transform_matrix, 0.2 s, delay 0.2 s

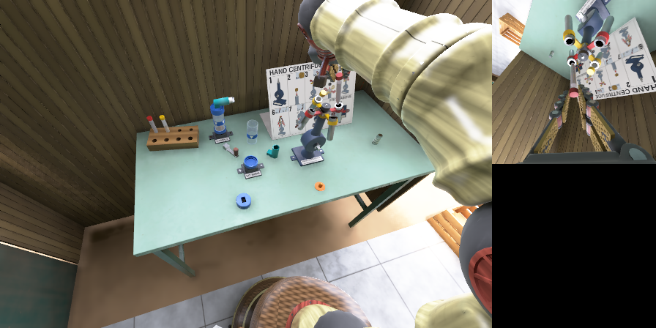R 660 68 384, 61 -38 -70, 30 92 -23, 19. Base. Camera 47 209 716, 57 13 -81, 22 -98 0
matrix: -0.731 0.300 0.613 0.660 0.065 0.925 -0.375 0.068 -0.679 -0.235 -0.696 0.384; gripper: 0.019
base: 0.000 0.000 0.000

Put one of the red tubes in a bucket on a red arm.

matrix: -0.730 0.308 0.610 0.662 0.065 0.920 -0.387 0.059 -0.681 -0.243 -0.691 0.362; gripper: 0.014
